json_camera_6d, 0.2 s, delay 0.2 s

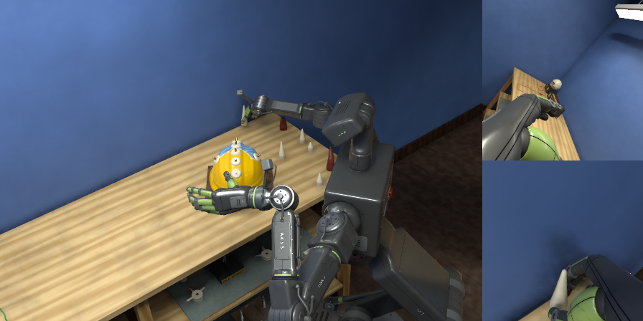R 16 -191 2496, -45 59 66, 31 -60 74, 20, tips 16 28 125, 24 62 126, 6 64 126, -10 40 61, -21 39 55. L -87 62 1483, -56 -33 76, 81 -38 44, 96, tips 15 12 123, 21 -106 124, 4 -106 125, -13 -107 122, -28 -104 102. Base. Camera 1422, -8 -79 -61
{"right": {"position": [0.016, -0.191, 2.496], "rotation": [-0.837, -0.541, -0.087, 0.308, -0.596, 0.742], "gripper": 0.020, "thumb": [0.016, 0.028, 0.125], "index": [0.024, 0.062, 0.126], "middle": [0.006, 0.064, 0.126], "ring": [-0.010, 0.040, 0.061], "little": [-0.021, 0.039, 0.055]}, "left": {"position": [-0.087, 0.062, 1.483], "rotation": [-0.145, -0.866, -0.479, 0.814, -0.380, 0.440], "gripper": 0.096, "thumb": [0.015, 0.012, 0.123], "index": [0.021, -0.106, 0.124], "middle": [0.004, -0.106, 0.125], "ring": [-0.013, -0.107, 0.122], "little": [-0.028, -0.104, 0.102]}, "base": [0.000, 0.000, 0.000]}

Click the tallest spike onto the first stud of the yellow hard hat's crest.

{"right": {"position": [0.022, -0.243, 2.445], "rotation": [-0.836, -0.543, -0.086, 0.311, -0.596, 0.741], "gripper": 0.005, "thumb": [0.016, 0.039, 0.122], "index": [0.023, 0.057, 0.124], "middle": [0.006, 0.058, 0.123], "ring": [-0.010, 0.041, 0.057], "little": [-0.021, 0.040, 0.053]}, "left": {"position": [-0.087, 0.062, 1.483], "rotation": [-0.143, -0.866, -0.480, 0.814, -0.379, 0.440], "gripper": 0.096, "thumb": [0.015, 0.012, 0.123], "index": [0.021, -0.106, 0.124], "middle": [0.004, -0.106, 0.125], "ring": [-0.013, -0.107, 0.122], "little": [-0.028, -0.104, 0.102]}, "base": [0.000, 0.000, 0.000]}
